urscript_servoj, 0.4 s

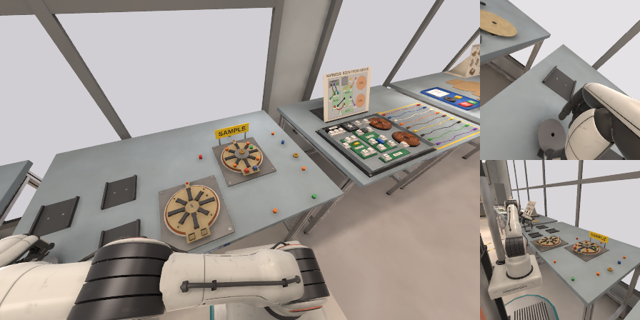R joints -89 49 54 -62 84 62, 199 757 41, -1 0 -100, 97 24 -1, 43, tips 21 22 177, 21 111 178, 9 62 106, -14 57 94, -30 56 85. Torso joints 424. Base. Head -8 47. Camera 19 149 630, 68 -10 -73, -14 -99 0
servoj([-1.5474, 0.8571, 0.9343, -1.0787, 1.4637, 1.0771])
rq_move(174)
set_thumb([0.021, 0.022, 0.177])
set_index([0.021, 0.111, 0.178])
set_middle([0.009, 0.062, 0.106])
set_ring([-0.014, 0.057, 0.094])
set_little([-0.030, 0.056, 0.085])
set_torso([0.424])
set_base([0.000, 0.000, 0.0000])
set_head([-0.1398, 0.8188])

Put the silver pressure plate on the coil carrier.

servoj([-1.5479, 0.8611, 0.9488, -1.0761, 1.4441, 1.0978])
set_base([0.000, 0.000, -0.0001])
set_head([-0.1376, 0.8200])
